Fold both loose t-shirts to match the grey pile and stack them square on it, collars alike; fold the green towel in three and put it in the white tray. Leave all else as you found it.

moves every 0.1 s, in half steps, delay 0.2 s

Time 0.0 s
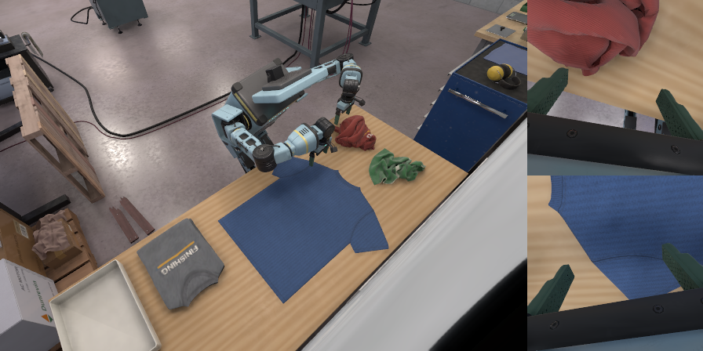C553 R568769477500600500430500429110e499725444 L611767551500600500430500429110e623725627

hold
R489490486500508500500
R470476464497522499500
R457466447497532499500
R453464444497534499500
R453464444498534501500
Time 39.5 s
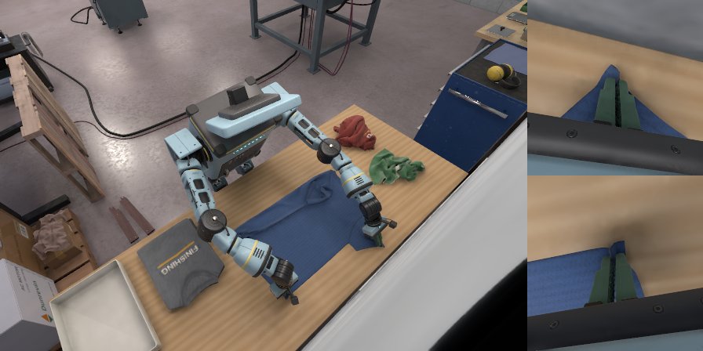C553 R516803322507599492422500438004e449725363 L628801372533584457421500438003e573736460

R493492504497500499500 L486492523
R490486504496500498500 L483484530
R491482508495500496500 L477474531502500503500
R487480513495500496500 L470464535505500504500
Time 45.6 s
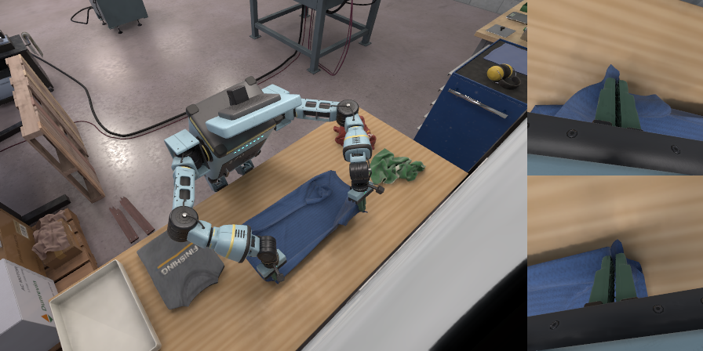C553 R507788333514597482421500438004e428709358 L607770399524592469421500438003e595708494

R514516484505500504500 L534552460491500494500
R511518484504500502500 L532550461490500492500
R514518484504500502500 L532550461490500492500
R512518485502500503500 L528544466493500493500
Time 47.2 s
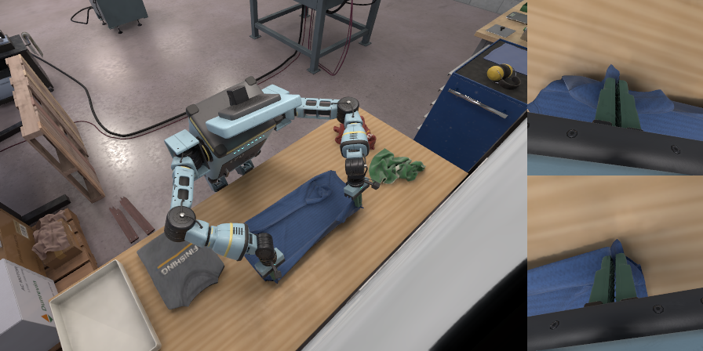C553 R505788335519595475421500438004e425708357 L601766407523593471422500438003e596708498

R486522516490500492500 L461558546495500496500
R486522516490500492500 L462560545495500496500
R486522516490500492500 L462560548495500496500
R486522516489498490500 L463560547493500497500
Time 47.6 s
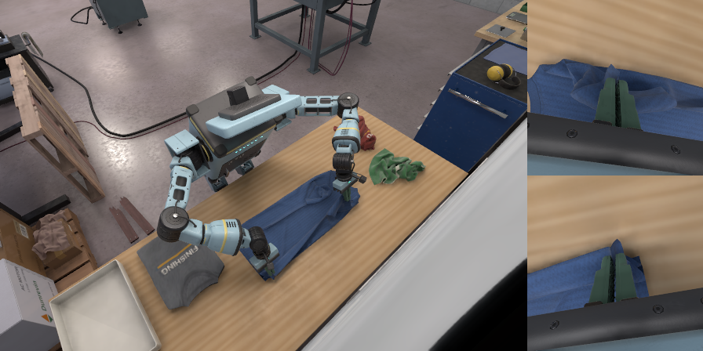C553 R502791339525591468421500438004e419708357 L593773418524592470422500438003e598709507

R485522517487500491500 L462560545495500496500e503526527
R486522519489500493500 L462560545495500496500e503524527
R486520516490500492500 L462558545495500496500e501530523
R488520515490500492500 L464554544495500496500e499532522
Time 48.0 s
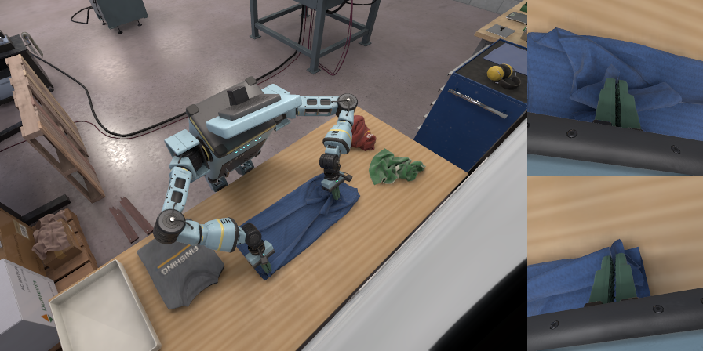C553 R499796343531587461421500438004e415711357 L585786428527590466422500438003e599715514

R492512510 L478534528496500498500
L492512510
hold
hold
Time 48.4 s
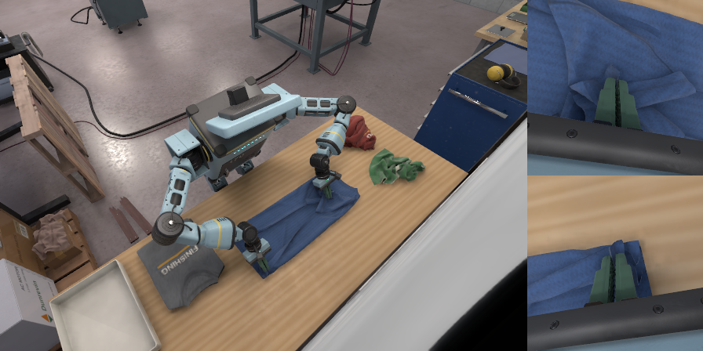C553 R497799346535583456422500438004e413715357 L579795435529588463422500438003e599721519

hold
hold
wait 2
R494502506496500498500 L497502502499500498500
R489504512494500494500 L494504506498500497500
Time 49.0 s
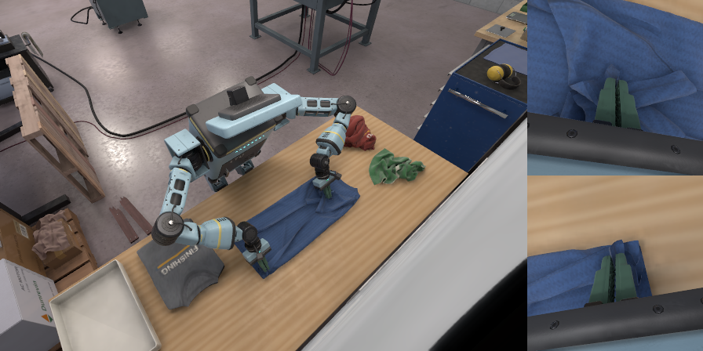C553 R497799346534583456421500438004e413715357 L579795435529588463422500438003e599721519

R485504514493500493500 L494504509498500497500
R485502514492500495500 L494502506
R485502514492500495500 L494502506499500498500
R487502513492500495500 L494502506498500497500
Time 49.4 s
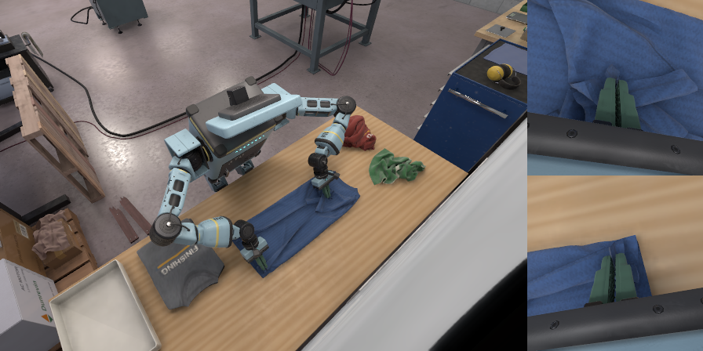C553 R495799348538580453421500438004e410717357 L578796436530587462422500438003e599722519

R491502508495500496500 L496502505
hold
hold
hold
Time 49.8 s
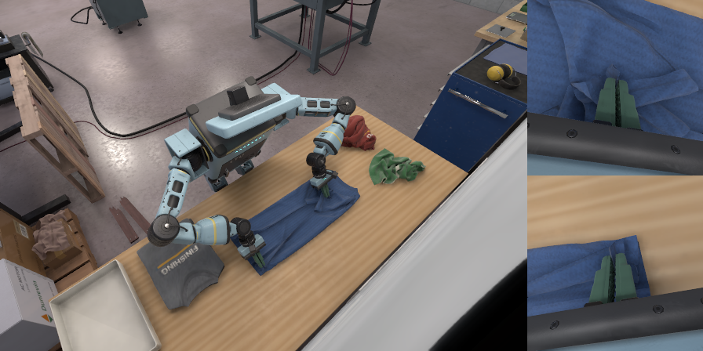C553 R492799350540576449421500438004e407719357 L577796437532587461422501438003e599722520

R499500503501500502536 L499500503498500501537
R496498505 L496498505
R494494509 L495496508
R490488511501498502500 L494492509501500502500
R486470519510498508500 L486476516505500504500
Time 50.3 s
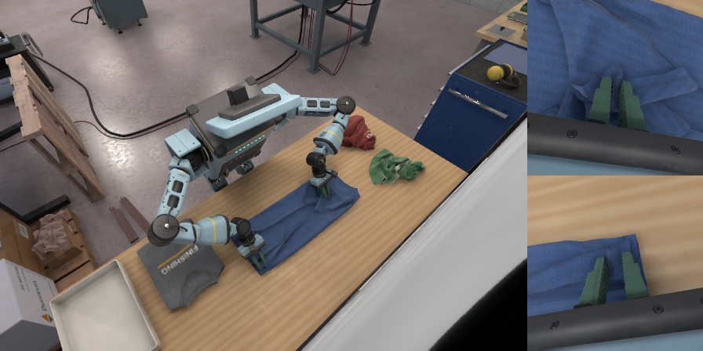C553 R492799351539577450421500438026e407719357 L577796438531586461422500438019e599723521

R479452527519500514500 L482462523510500508500
R476442534522500517500e487444506 L486454523514500510500
R476444537524500520500e492440505 L492454517515500512500
R476442537526500522500 L494454513516500514500e500466507
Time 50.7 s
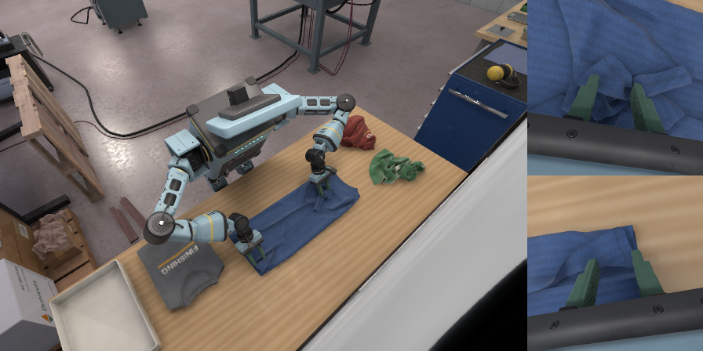C553 R489793355536582455422500438040e404714357 L574792441529589464422500438040e599720523

R477444538526500522500 L494458516516500514500e498466504
R479438537524500520500 L494452513515500512500
R475446539526500522500 L494458516517500513500
R477440538526500522500 L495452515517500513500
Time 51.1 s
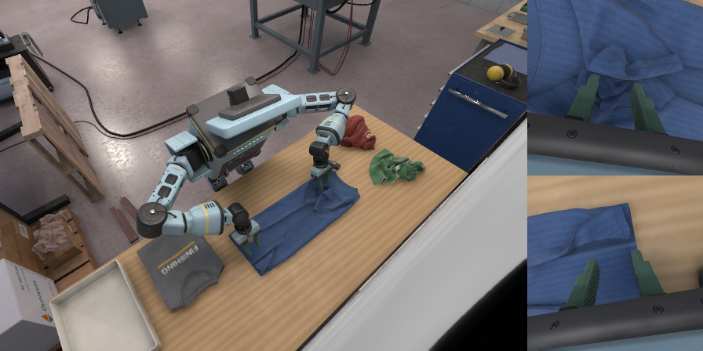C553 R484780363523593471422500438040e402702359 L573781445520594474422499438040e599713525

R477440538526500522500 L494452516516500514500
R478440540526500522500 L494454516516500514500
R480444536524500520500 L495458515516500514500
R486464523516500514500 L496472509
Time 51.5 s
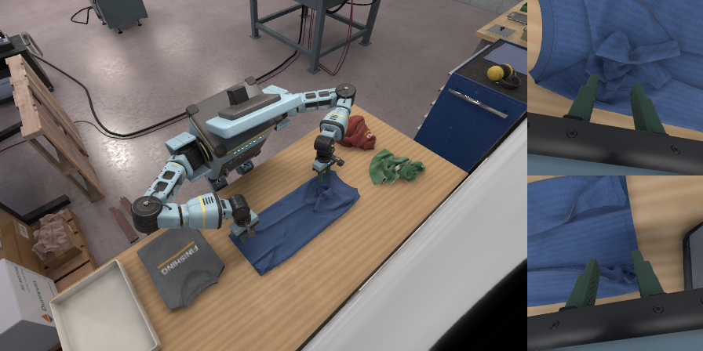C553 R479768371509599489422500438040e401695361 L571772449511598485422500438040e598708526

L499490503504500502500
hold
hold
hold
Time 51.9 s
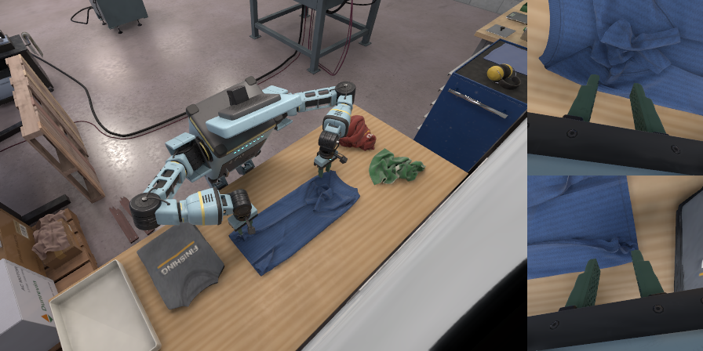C553 R476761376500600500422500438040e402692362 L570766451505600493421499438040e598706526

R500498500 B500503500
B499507500
B499513500
B499518500
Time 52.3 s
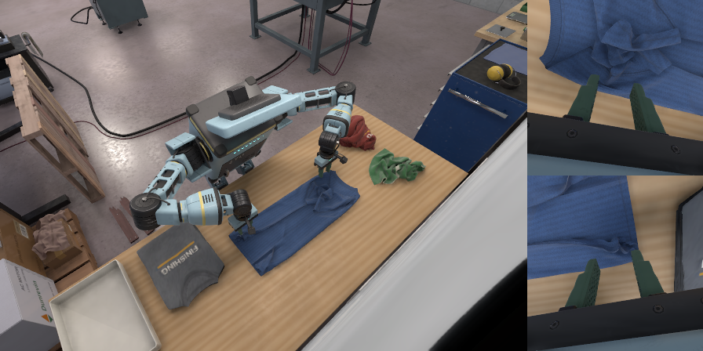C553 R477760376500600500422500438040e403692362 L571766451505600493422500438040e599706526

B498522500
B498527500
B498530500
B498533500
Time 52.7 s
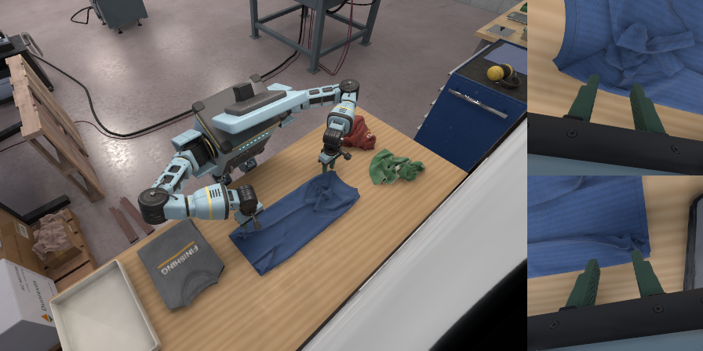C553 R483760382500600500422500438040e408692367 L577766456505600493422500438040e604706531

B497535500
L500500500 B497536500
B497537500
B498537500
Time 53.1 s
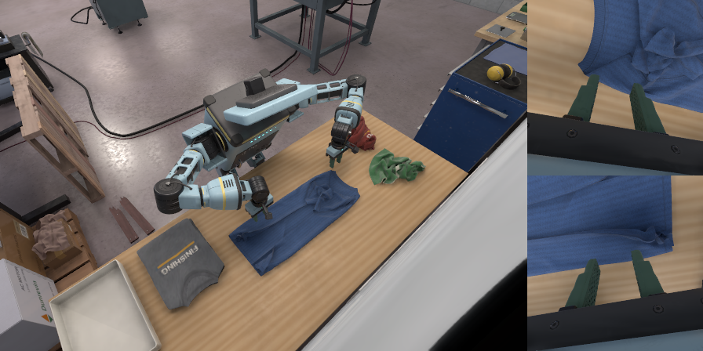C553 R494760392499600500422500438040e418692376 L588766466505600493422500438040e614706540

B498536500
B498534500
B497532500
B498529500
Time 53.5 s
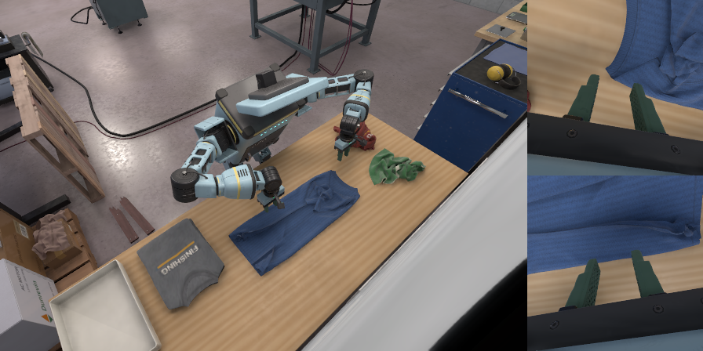C553 R505760402499600500422500438040e430692387 L600766477505600493422499438040e626706551

B498525500
B499521500
R499502498 B499516500
B499511500
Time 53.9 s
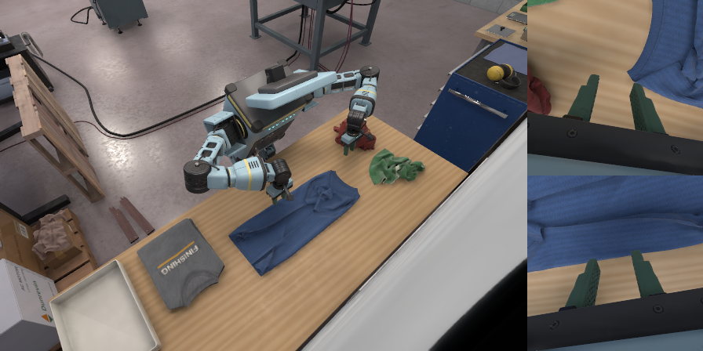C553 R514760411499600500422500438040e439692395 L608766485505600493422499438040e635706559

B499506500
hold
hold
hold
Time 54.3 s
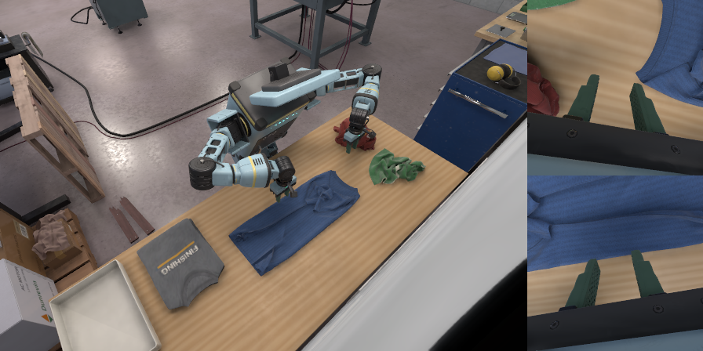C553 R517760414499600500422500438040e443692399 L611766488505600493422499438040e639706563

hold
hold
hold
Re500516496
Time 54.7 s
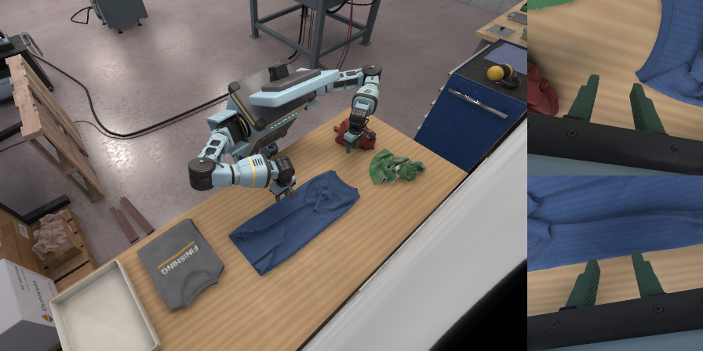C553 R517760413499600500422500438040e443692399 L611766488505600493422500438040e639706563

Re496534490
Re495544489
Re498546489
Re501546490
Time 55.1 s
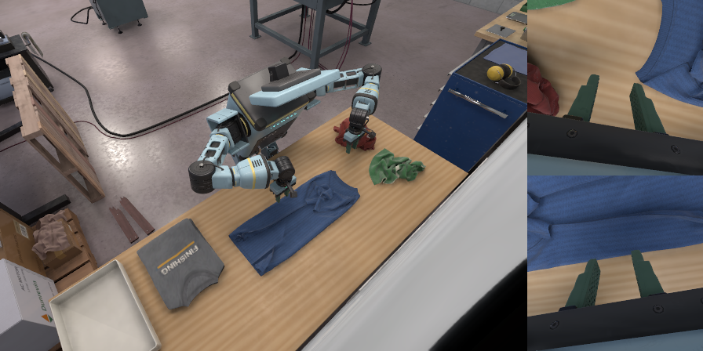C553 R517760413500600500422500438040e443696398 L611766488505600493422500438040e639706563

Re500542493 Le502500499
Re501540494
Re504540495
R511504510499500498504e516536495 L502504492500500500504
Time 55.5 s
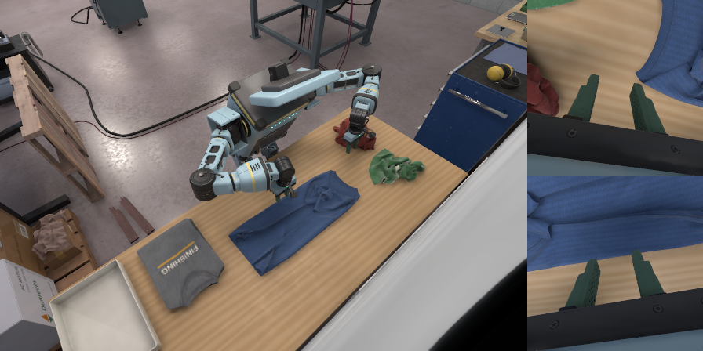C553 R517760413499600500422500438040e443705396 L611766488505600493422500438040e639706563

R537514536498500497500e547526492 L506510475
R560516557495500496500e576506492 L508514460
R566522567495500496500 L508520452
R568520566494500494500 L509516451
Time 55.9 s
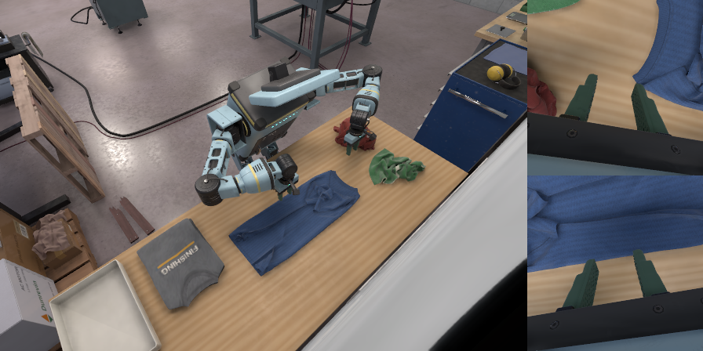C553 R522762418501600499422500438044e447712395 L612767484505600493422500438044e639706561

R565522565495500496500 L509518454
R565520565495500496500 L508516452
R567520564494500494500 L508518452
R568520566494500494500 L509516451
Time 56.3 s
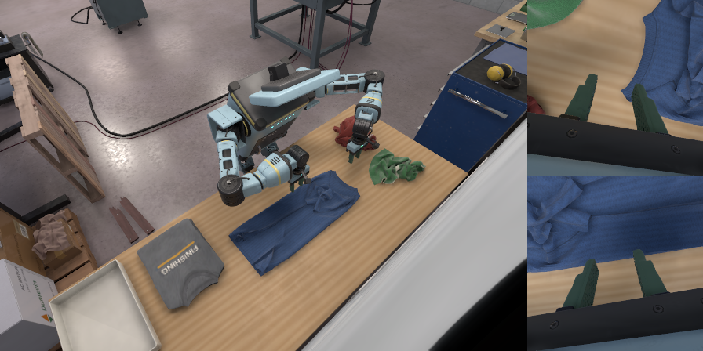C553 R537766432504600495422499438044e467714394 L614771474505600493422500438044e639707551

R565520565494500494500e592502529 L509516454
R565520565494500494500e589502536 L509518454e494502457
R567520564494500494500e589506543 L508518452
R567518564497500495500e581508546 L509514451
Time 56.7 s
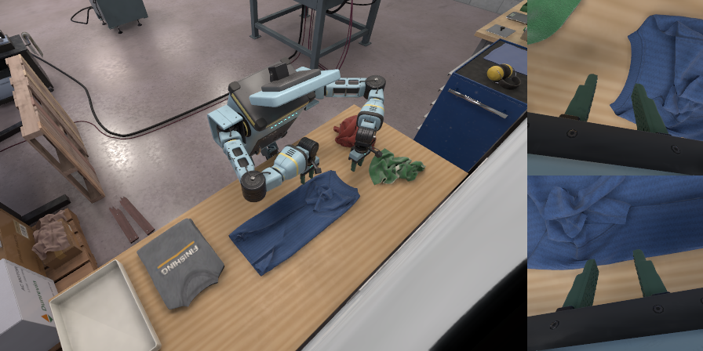C553 R551771446507599490421499438044e488715399 L615775464505600493422500438044e638709541

R566520567497500495500 L509518454
R565520565494500494500 L509518454
R565522565494500494500 L508518452
R562526560496498493500 L505522456
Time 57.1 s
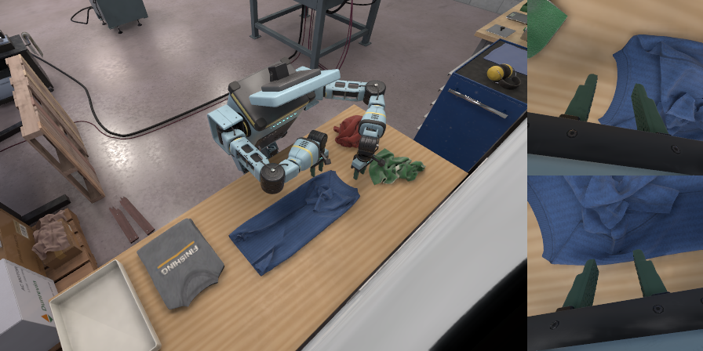C553 R566775460510599486421499438044e506717409 L617778453505600493422500438044e636710532

R553540547497498495500 L502534466
R546552535495500496500 L497546473
R544556532e533544545 L496552474
R543558534498500497500 L496550474
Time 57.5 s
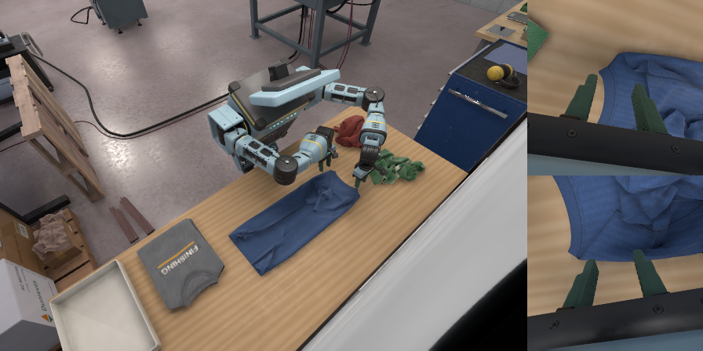C553 R579783471513598483422500438044e520720422 L618784445505600493422500438044e633713523

R542558533497500495500 L496550474e484522467
R536546527 L493540478
R519526514 L497522488500500500500
hold
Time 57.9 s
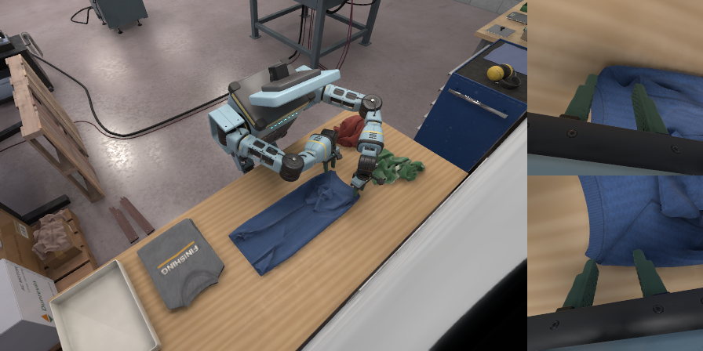C553 R588795478515597480421500438044e527728432 L617795439505600493422500438044e631719517

R500500500499500498500
hold
L500500500
hold
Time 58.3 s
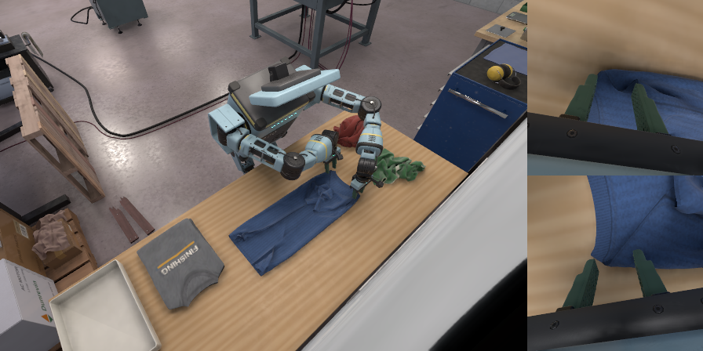C553 R589797479516597480421500438044e529730435 L616797439505600493422500438044e629721515

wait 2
R501508497 L496508498
R501516497 L492516495
R501518497 L492520495
R501516497 L494518494499500498500
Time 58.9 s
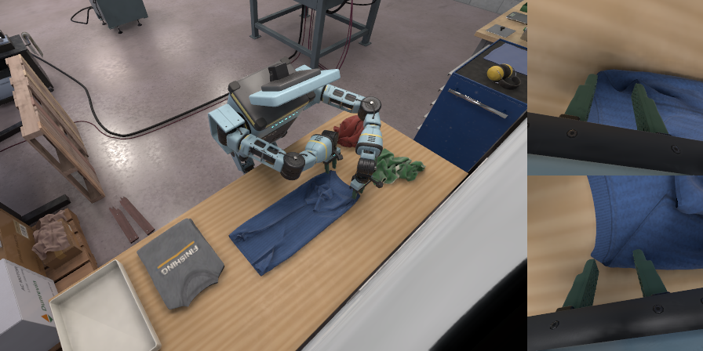C553 R589798479516597479421500438044e529730435 L616798438505600493422500438044e629721515

R500512500 L498512497
hold
hold
hold
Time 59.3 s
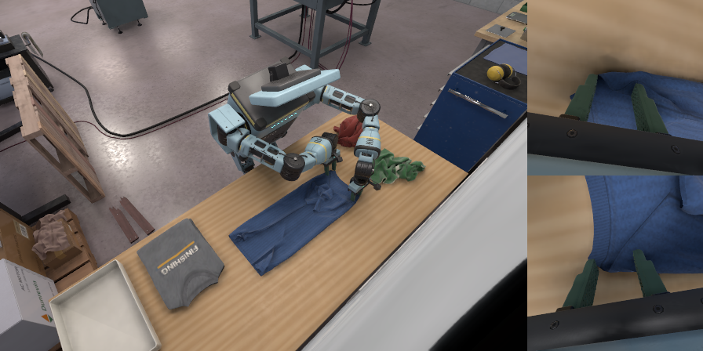C553 R589801479516597479421500438044e528732436 L615801437506600492422500438044e628723513

L500502500
R502502499 L500504500
R502504499 L500506500
R502506499 L500506500
R501506497 L500506500
R501506497
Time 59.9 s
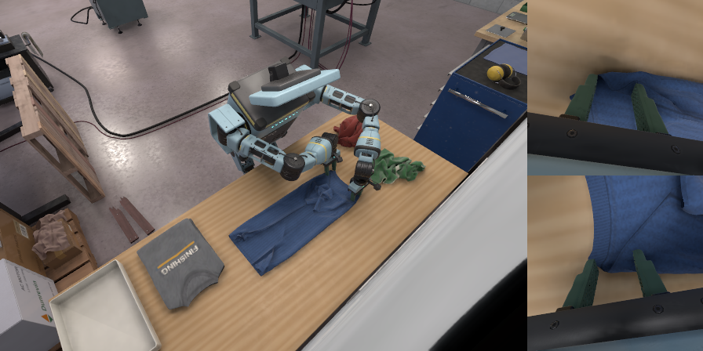C553 R589801479516597479421500438044e529732436 L615801437506600492422500438044e628723513

L500506500
R502504499 L500508500
hold
hold
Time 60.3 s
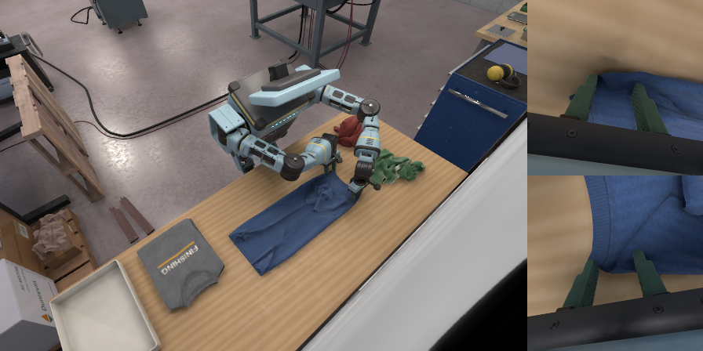C553 R590802478516597479421500438044e528733436 L615801437506600492422499438044e628723513

hold
R502504499
hold
hold
R502506499
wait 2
R502504499502498499500
L500508500
R502506499
hold
